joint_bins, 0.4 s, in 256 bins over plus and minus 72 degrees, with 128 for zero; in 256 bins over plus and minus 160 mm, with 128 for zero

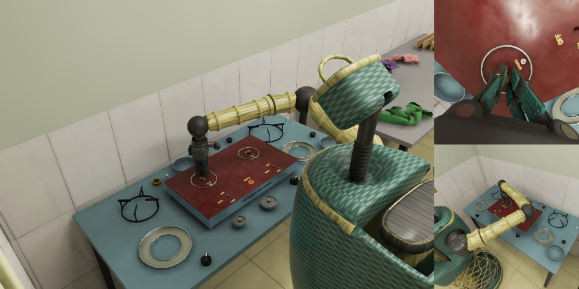R joints 93 24 86 99 -88 -87 -149, 722 56 123, 0 0 -100, -69 73 0, 11. Torso joints 604. Base. Camera -328 694 1080, 68 -47 -56, -60 -80 -6

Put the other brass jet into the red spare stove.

128 128 128 128 128 128 128 16 128 128 128 128
